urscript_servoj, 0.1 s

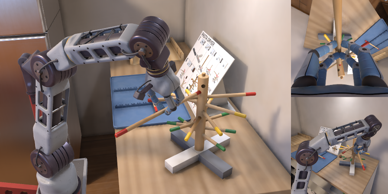R joints 40 11 64 25 105 -158, 716 -223 284, 24 33 -91, -58 80 14, 6, tips 19 -11 146, 18 10 145, -18 4 146, -18 -6 146. Torso joints 69. Camera 568 -958 722, 10 87 -48, 99 -13 -4
servoj([0.7056, 0.1889, 1.1195, 0.4345, 1.8404, -2.7566])
rq_move(243)
set_thumb([0.019, -0.011, 0.146])
set_index([0.018, 0.010, 0.145])
set_middle([-0.018, 0.004, 0.146])
set_ring([-0.018, -0.006, 0.146])
set_torso([0.069])

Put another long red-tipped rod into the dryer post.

servoj([0.6829, 0.1968, 1.1088, 0.4342, 1.8338, -2.7352])
rq_move(255)
set_thumb([0.019, 0.001, 0.140])
set_index([0.018, -0.006, 0.138])
set_middle([-0.018, -0.016, 0.136])
set_ring([-0.018, 0.014, 0.136])
